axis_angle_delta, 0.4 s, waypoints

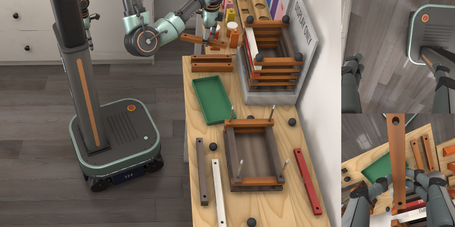R 349 -336 1047, 0 0 -100, 66 76 0, 17, tips 0 -16 145, 12 18 147, -12 18 146. L 0 301 677, 0 0 -100, 0 -100 0, 126, tips 0 75 145, 12 -74 147, -12 -74 147. Base. Camera -256 -1372 2044, 26 58 -77, 92 -39 1

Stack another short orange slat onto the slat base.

right position: 0.0 -0.1 0.0; rotation: 0.87 -0.48 0.06 0.2; gripper: 0.2; thumb: 0.0 2.8 -1.4; index: 0.0 -2.5 -1.1; middle: 0.0 -2.5 -1.1
left position: -0.1 -0.1 0.1; rotation: 0.81 -0.58 -0.01 0.1
base: -3.4 -6.9 3.3
